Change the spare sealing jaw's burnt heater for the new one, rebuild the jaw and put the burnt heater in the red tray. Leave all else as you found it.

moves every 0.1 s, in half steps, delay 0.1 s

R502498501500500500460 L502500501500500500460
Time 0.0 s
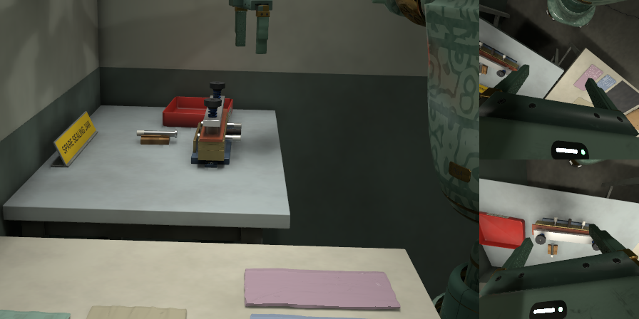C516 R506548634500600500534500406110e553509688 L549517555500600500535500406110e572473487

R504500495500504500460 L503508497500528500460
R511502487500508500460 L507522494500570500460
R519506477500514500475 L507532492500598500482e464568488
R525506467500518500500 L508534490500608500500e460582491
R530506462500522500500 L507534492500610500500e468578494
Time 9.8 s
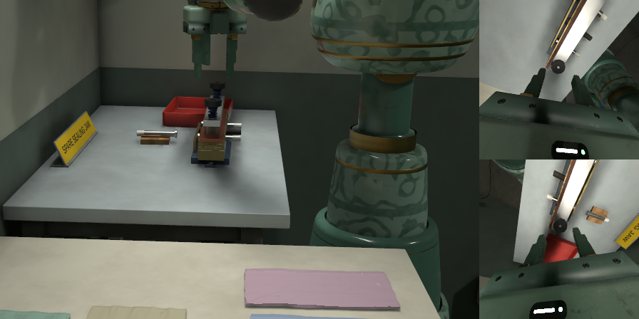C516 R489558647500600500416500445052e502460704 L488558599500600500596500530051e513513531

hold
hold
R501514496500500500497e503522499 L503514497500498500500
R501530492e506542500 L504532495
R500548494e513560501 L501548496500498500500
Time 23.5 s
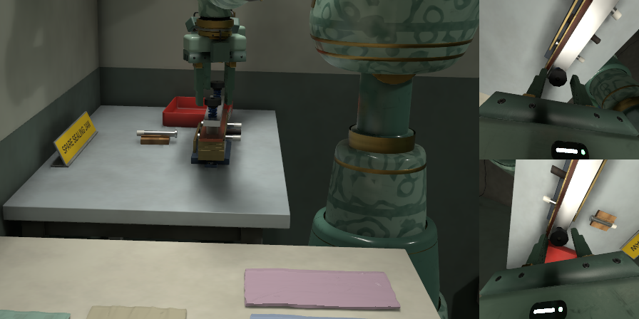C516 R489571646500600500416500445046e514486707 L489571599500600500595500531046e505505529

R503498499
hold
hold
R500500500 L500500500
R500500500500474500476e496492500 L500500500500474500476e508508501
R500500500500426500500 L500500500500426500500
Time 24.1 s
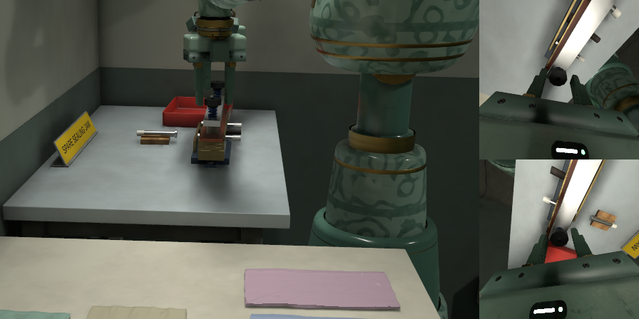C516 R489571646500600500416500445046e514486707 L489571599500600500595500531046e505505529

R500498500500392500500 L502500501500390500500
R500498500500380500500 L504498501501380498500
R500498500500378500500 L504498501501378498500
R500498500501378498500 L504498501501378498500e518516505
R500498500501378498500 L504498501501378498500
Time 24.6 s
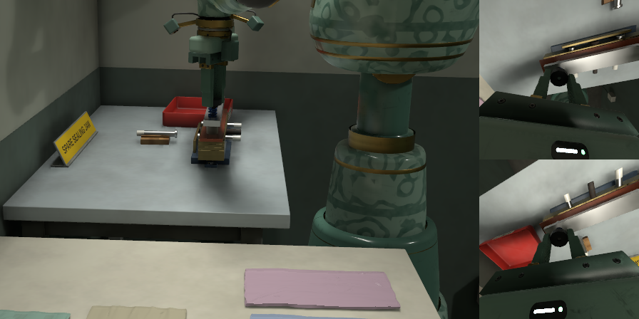C516 R489571646499600500492500400032e513483707 L489571599500600500534500594032e508508529

R501498498500378500500 L504498501501378498500
R501498498500378500500e487486495 L504498501501378498500
R501498498500378500500 L504498501501378498500
R501498498500378500500 L504498501501378498500
R501498498500378500500 L504498501503378499500e523518507
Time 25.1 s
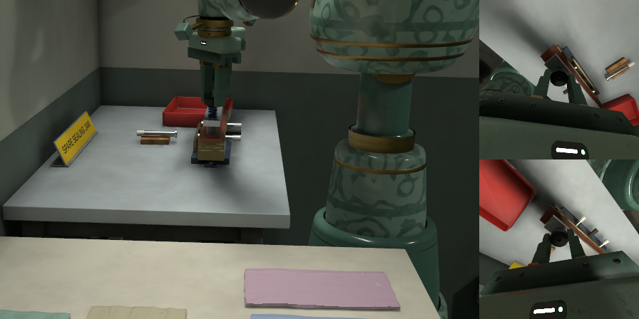C516 R489571646500600500586500449032e510480706 L489571599500600499430500572032e512512531

R501498498501378498500 L504498501503378499500
R501498498501378498500 L504498501503378499500
R503498499500378500500 L504498501501378498500
R503498499502378501500 L504498501501378498500
R503498499502378501500 L504498501501378498500e531522514
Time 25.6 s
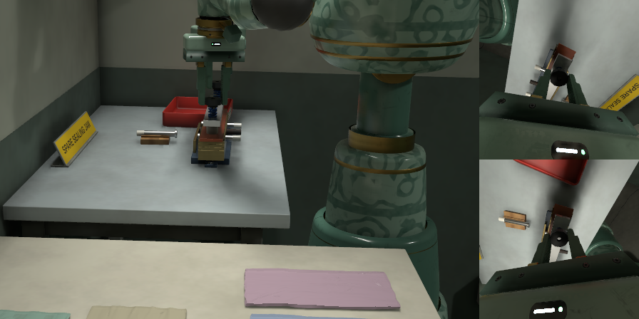C516 R489571646500600499583501555032e508478706 L488571599500600500405500468032e518517533

R503498499501378498500 L504498500501378498500
R503498499501378498500e486484491 L504498501503380499500
R503498499502378501500 L504498501503378499500
R503498499502378501500 L504498501503378499500
R503498499502378501500 L504498501503378499500
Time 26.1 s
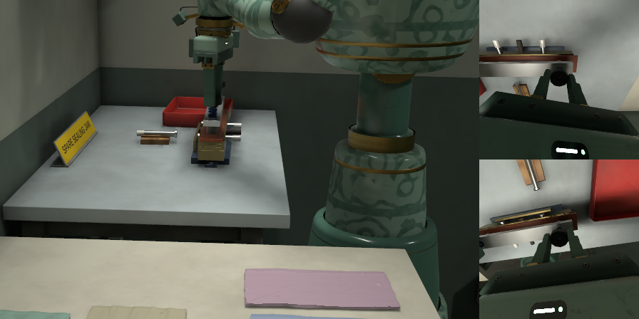C516 R489571646500600499486501599032e506474704 L488571599500600500487499401032e526522537

R502498501502380501500 L504498501503378499500
R502498501502378501500 L502498501503378499500
R502498501502404501500 L502498501503406499500
R502498501502452501500 L502498501502452501500
hold
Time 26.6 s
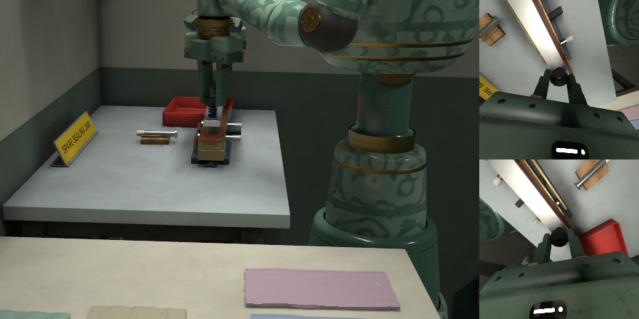C516 R489571646500600500407500537032e503472702 L489571599500600500579500439032e537526546

hold
R502498501500550500514 L502498501502550501514
R502498501500600500500 L502498501502600501500e459490461
R502498501500622500500 L502498501501622503500
R500500500499622502500 L500500500500622500500
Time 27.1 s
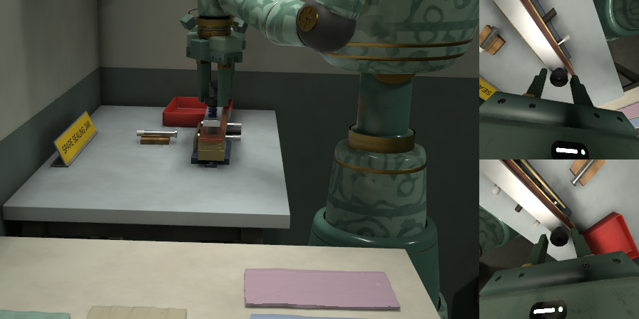C516 R489571646500600500422500563046e504473703 L489571599500600500559500419046e534525543

R500500500501622503500 L500500500500622500500
R500500500502622501500 L500498500500622500500
R501498498500622500500e504506501 L503498499500622500500
R500500500499622502500 L501500498500622500500
R500498500499620502500 L500500500500620500500
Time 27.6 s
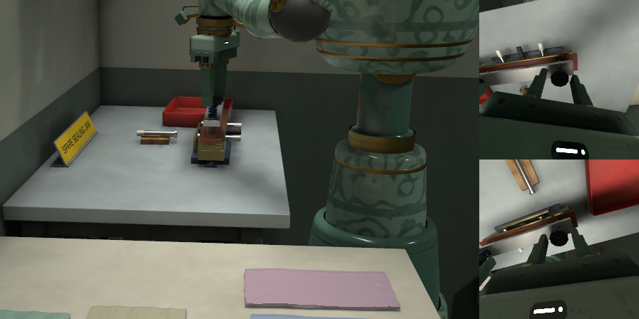C516 R489571646500600500523500597046e506476704 L489571599500600500452500412046e523520535

R502500501500620500500 L500500500500620500500
R503500499500622500500 L502498501500622500500
R500500500500622500500 L501498498500622500500
R500498500499622502500 L501500498500622500500
R500498500499622502500 L500500500502622501500
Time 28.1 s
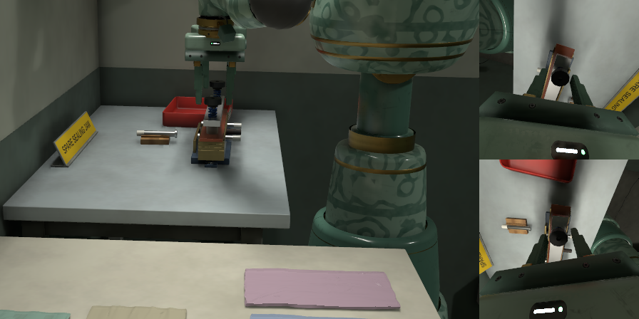C516 R489571646500600500597500522046e509479706 L489571599500600500400500504046e515515532

R501500498500622500500e504506501 L500498500502622501500
R501500498500622500500 L502498501500620500500
R501500498500622500500 L500500500500620500500
R502500501499620502500 L500500500499622502500
R500498500499620502500 L502500501500622500500e491490496
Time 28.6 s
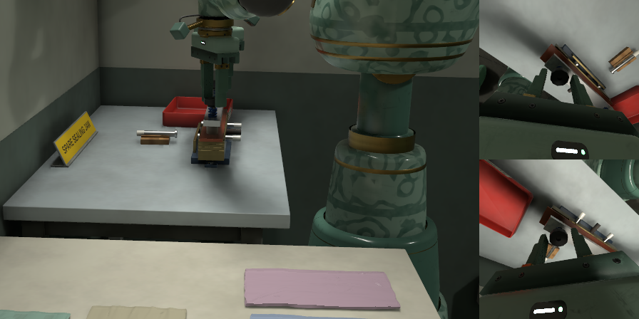C516 R489571646500600500562500422046e511481706 L489571599500600500460500592046e510511530

R500498500500622500500 L502498501500622500500
R500500500500622500500 L500498500502622501500
R500500500499622502500e506506502 L500498500502622501500
R502500501499622502500 L501500498500622500500
R500498500499614502500 L500500500500612500500
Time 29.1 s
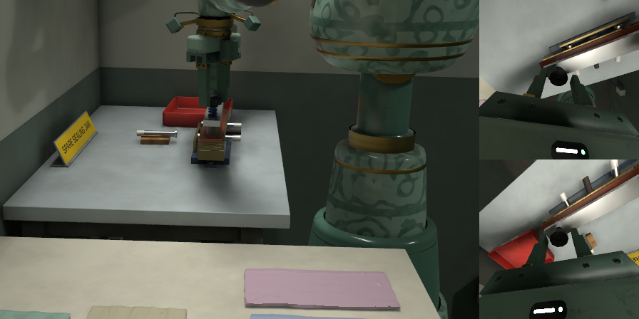C516 R489571646500600500457500410046e513484707 L489571599500600500566500576046e507507529

R502500501500572500500 L500500500500572500500
R503500499500526500500
hold
hold
hold
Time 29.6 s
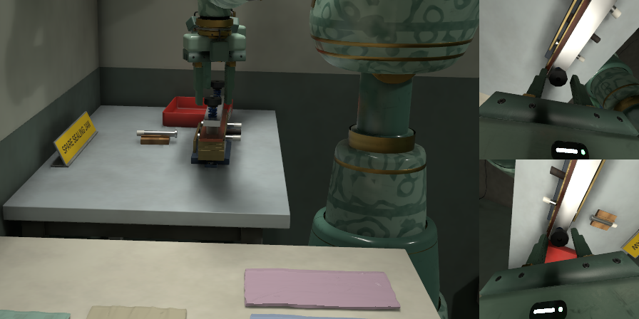C516 R489571646500600500416500446046e514485707 L489571599500600500595500531046e505505529

hold
hold
L501500498
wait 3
R500498500500450500476 L500500500500452500476
R500498500500400500500 L500500500500402500500
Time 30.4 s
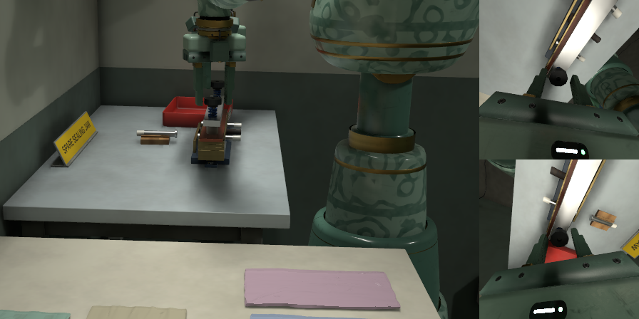C516 R489571646500600500416500445046e514485707 L489571599500600500595500531046e505505529

R500500500500380500500 L500498500500380500500e517516500
R500500500501380498500 L502498501500378500500
R500500500501378498500 L502498501500378500500
R500500500500378500500e488486498 L502498501501378498500
R500500500500378500500 L502498501501378498500
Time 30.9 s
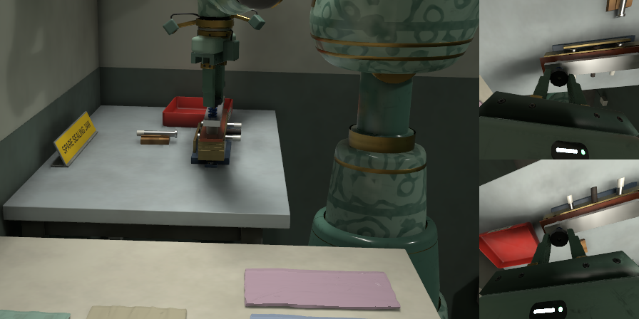C516 R489571646500600500503500400033e512483707 L489571599500600500523500597032e508509529

R500500500501378498500 L502498501500378500500
R501500498502378501500 L503498499500378500500
R501500498500378500500 L503498499501378498500e522518504
R501500498500378500500 L503498499501378498500
R501500498502378501500 L503498499501378498500
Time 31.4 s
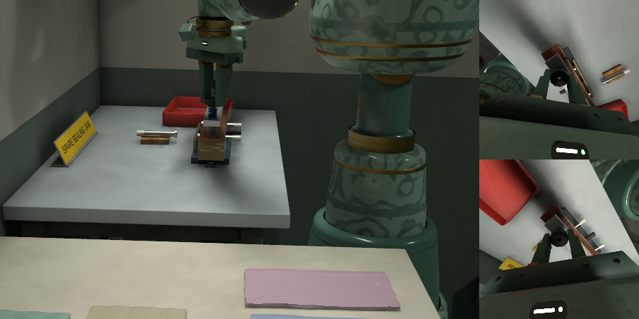C516 R489571646500600500591500459033e510480707 L489571599500600500423500563032e512513530

R501500498502380501500 L503498499501378498500
R501500496500380500500 L503498499501380498500
R503500497500378500500 L503498499501378498500
R503500497500378500500e488486493 L503498499501378498500e529520513
R503500499501378498500 L503498499501378498500
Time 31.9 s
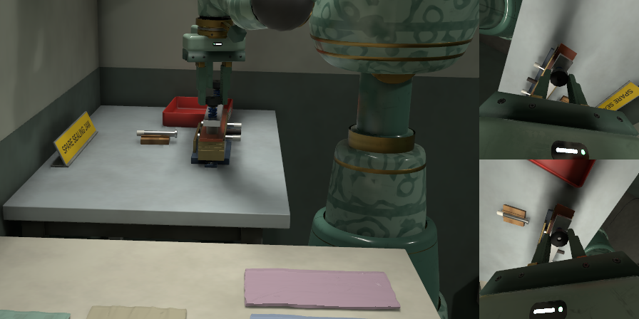C516 R489571646500600500577501564033e508478706 L488571599499600500409499458032e518517533

R503500499502378501500 L503498499503378499500
R503500499502378501500 L503498499503378499500
R504500500503378499500 L503498499503378499500
R504500500503378499500 L503498499503378499500
R504500500503378499500 L503498499503378499500
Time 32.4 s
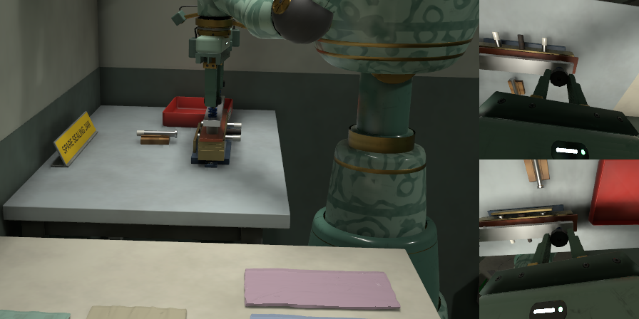C516 R489570646499600499476500597033e505474704 L488571599500600499498499400032e526522537

R504500501503378499500 L503496499503378499500
R504500501503386499500 L502496501502386501500
R504500501502428501500 L502498501500428500500
R502500501502472501500 L502498501500472500500
hold
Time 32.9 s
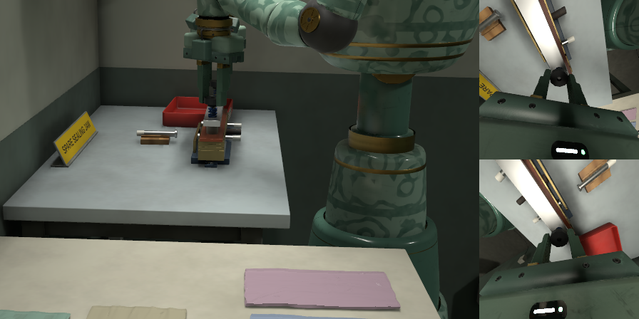C516 R489570646500600499406500534033e504472703 L489571599500600500582500442032e536526545

hold
R502500501502550501513 L502498501502552501514
R502500501502600501500 L502498501502600501500e460488463
R502500501502622501500 L501498498499620502500
R500498500501624503500 L501498498499622502500
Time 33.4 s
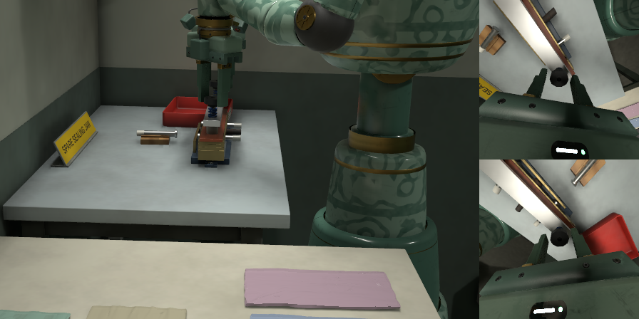C516 R489571646500600500422500562046e504473703 L489571599500600500559500419046e533525542

R500498500499622502500 L500500500500622500500
R500500500499622502500e507508505 L500500500500622500500
R500500500500622500500 L500500500500622500500
R500500500500622500500 L501498498500622500500
R500498500500622500500 L501498498500622500500
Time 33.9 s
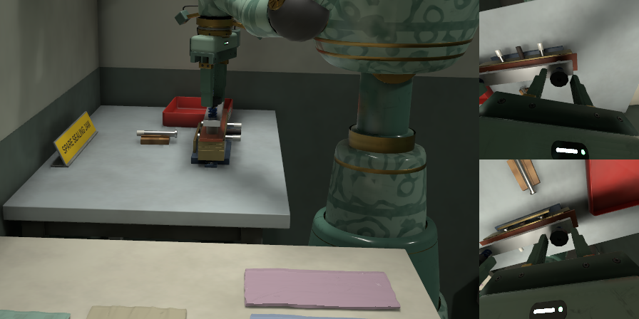C516 R489571646500600500523500597046e506476704 L489570599499600500452500412046e522520535

R502498501500622500500 L502500501500622500500
R502500501500620500500 L502500501500620500500
R500500500500620500500 L500500500500620500500
R500500500500622500500e504506501 L500498500500622500500
R500498500501622503500 L500498500499622502500
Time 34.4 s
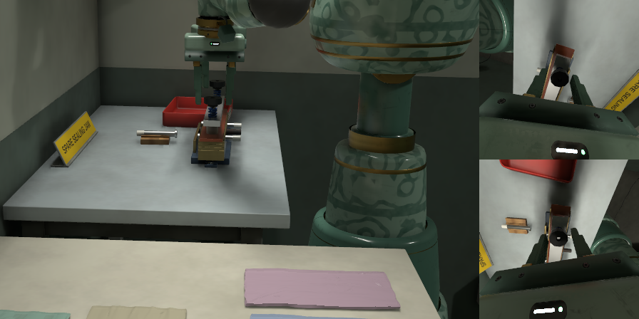C516 R489570646500600500597500522046e509479706 L489570599500600500400500504046e515515531

R501498498501622503500 L503500499499622502500
R503500499500622500500 L503500499500622500500
R500500500498622499500 L500500500500622500500
R500500500500622500500 L500498500502620501500e489488496
R500498500499620502500 L500498500502620501500
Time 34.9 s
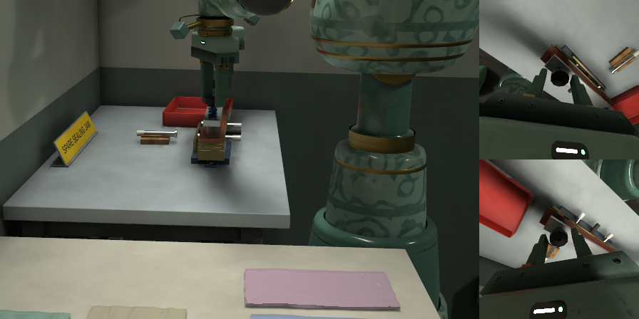C516 R489570646500600500562500422046e511481707 L489571599500600500461500592046e510510530

R503500499499620502500 L500498500500622500500
R503500499500622500500e506506502 L502500501500622500500
R500500500500622500500 L500500500500622500500
R500498500499622502500 L501500498500622500500
R500500500499614502500 L501498498502614501500
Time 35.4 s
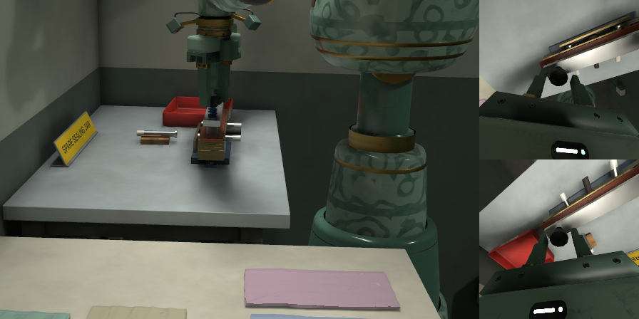C516 R489570646500600500457500410046e513483707 L489570599500600500565500576046e506506529

R500500500500572500500 L502498501502572501500e499500497
R500500500500526500500
L500500500500504500500
hold
hold
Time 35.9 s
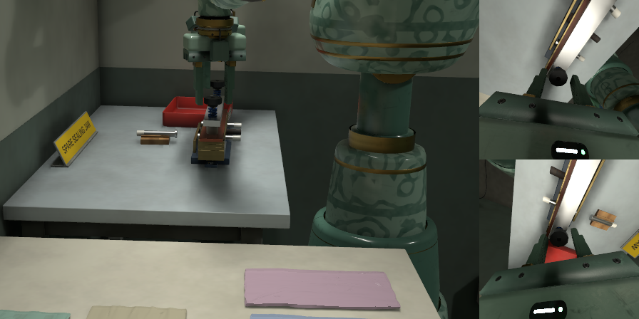C516 R489571646500600500416500445046e514485707 L489570599500600500595500530046e505506529

R502498501500450500476 L502498501500450500476
R502498501500400500500e490488498 L502498501500400500500
R501498498500380500500 L500498500500380500500
R500498500500378500500 L502498501500378500500
R500498500500378500500 L502498501501378498500
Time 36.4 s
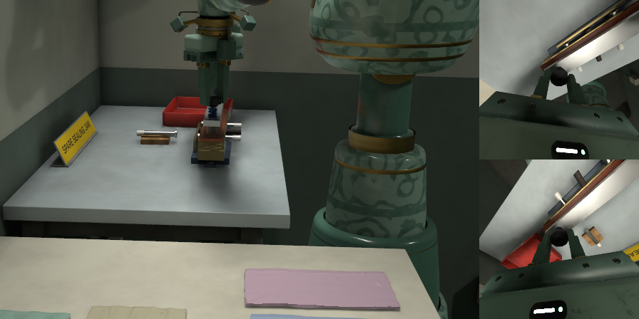C516 R489570646500600500459500409032e513483707 L489570599500600500563500577032e506507529

R500498500501378498500 L502498501501378498500
R501498498501378498500 L502498501501378498500e518516505
R501496498500378500500 L502498501501378498500
R501496498500378500500 L503498499501378498500
R501496498500378500500e489486496 L503498499501378498500
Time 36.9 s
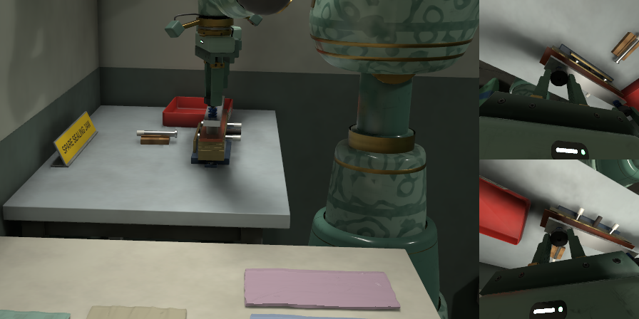C516 R489570646500600500565500424031e511481707 L489570599500600500458500591032e510511530

R501496498500380500500 L501496498501378498500
R501496498500378500500 L501496498501378498500
R501496498500378500500 L503496499500378500500e522516509
R503496499502378501500 L503496499500378500500
R503494499502378501500 L503496499501378498500
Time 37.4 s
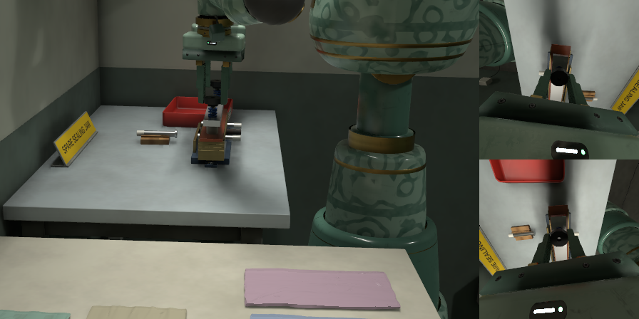C516 R489570646500600500597500525031e509478706 L488570599500600500400500502032e515515531

R503494499501378498500 L503496499501378498500
R503494499501378498500 L503494499501378498500
R503494499502378501500 L503494499501378498500
R503494499502378501500 L503494499501378498500
R503494499500378500500e488482493 L503494499501378498500
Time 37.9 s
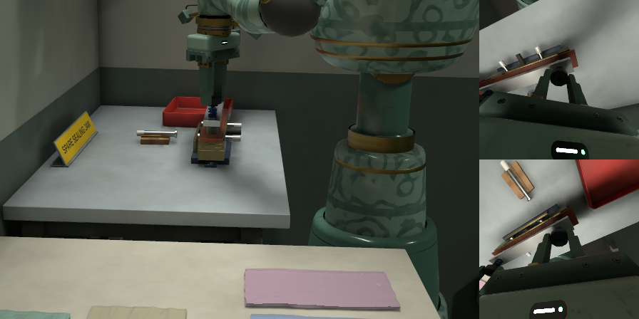C516 R489570646500600500520500598031e507476705 L488570599499600500455499411032e521519534

R503494499500378500500 L503494499503378499500
R503494499502378501500 L503494499503378499500
R502492501502380501500 L503492499503378499500
R502494501501388498500 L503496499500386500500
R502500501501428498500 L502500501498428499500
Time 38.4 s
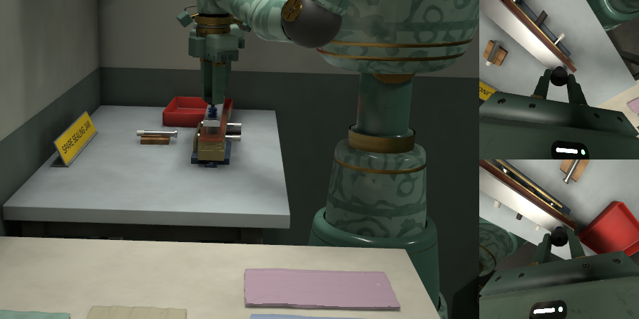C516 R489569646499600500420499560031e504472703 L489569599500600501561500421032e530524540

R500500500500472500500
hold
hold
R499484502 L502482494
R494470504500502500500 L503468486500508500500
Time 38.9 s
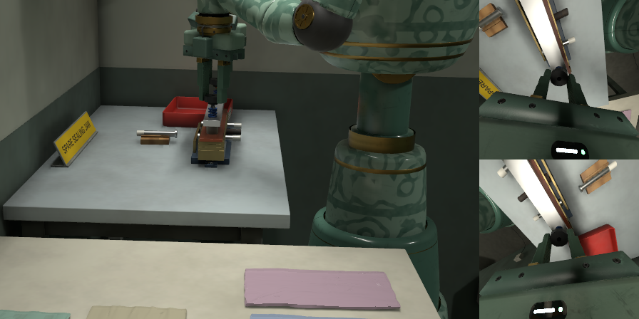C516 R489569646500600500405500532031e503471703 L489569599500600500583500444032e534525543

R475474510500512500500 L507474464499542502500
R455486517500526500500 L512490440499580502500
R431496525500538500500 L516498425500602500500
R420500529500544500500 L515502420498610499500
R427502528500540500500 L516504425498608499500
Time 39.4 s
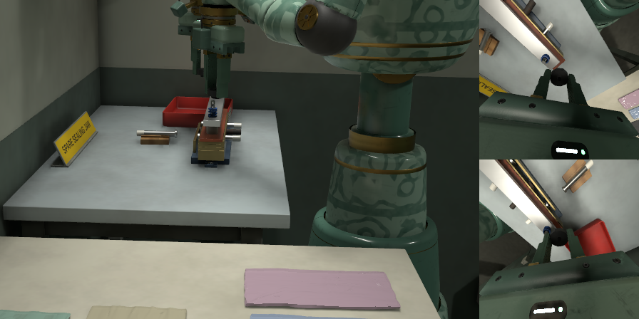C516 R480565650500600500412500548031e504467704 L491565587499600500546501411032e534525530

R444508524501532503500 L515508433498602499500
R464524516501528503500 L510526452500592500500
R480542507500528500500 L506544474500586500500
R492562503500534500500 L502564490500594500500
R497580501499542502500 L499576497500606500500
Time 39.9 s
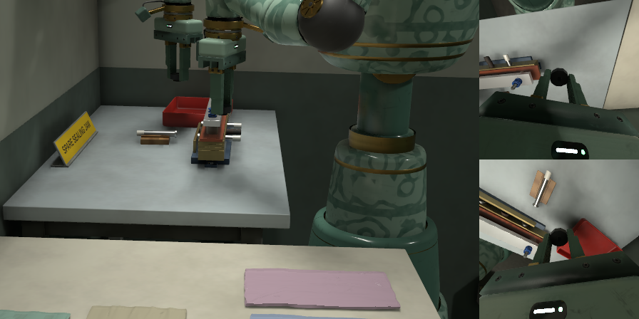C516 R467570655500600500431500573031e502471701 L494570573500600500459500409032e533521512

R499590502501546503500e499556463 L500580500500614500500
R500590500501546503500e500556460 L502580501501612503500
R503578499499534502500e504552463 L500574500501596503500
R502560501499522502500 L500566500502574501500
R500540500 L501548503502542501500
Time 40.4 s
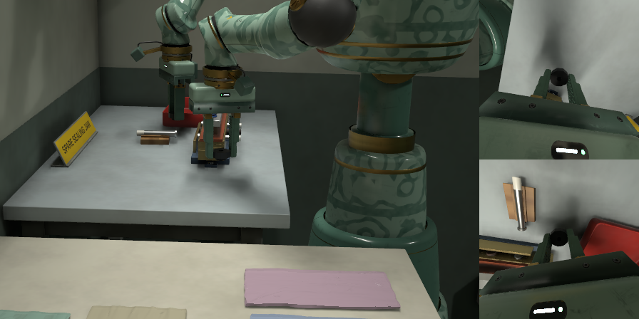C516 R466592655500600500463500593031e502485691 L494591572500600500402500481032e530519512

R500526500500502500517 L502532501499516502516
R500512500500500500500 L503516499
L502504501500500500500
hold
L500498500
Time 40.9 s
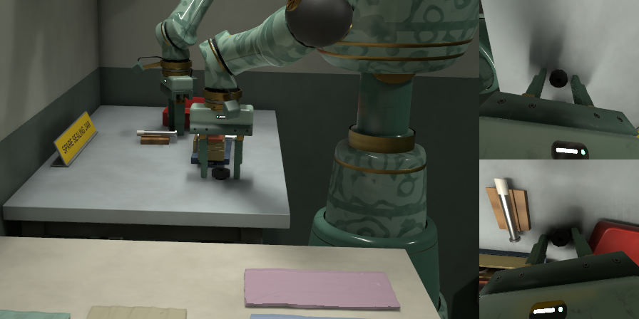C516 R466599655500600500468500595048e503490688 L494599572500600500400500501048e529520514

hold
hold
R502474501500518500519 L500474500500500500518
R502446501500542500500 L500448500
R500420500500570500500 L500422500
R503408499500592500500 L503408499
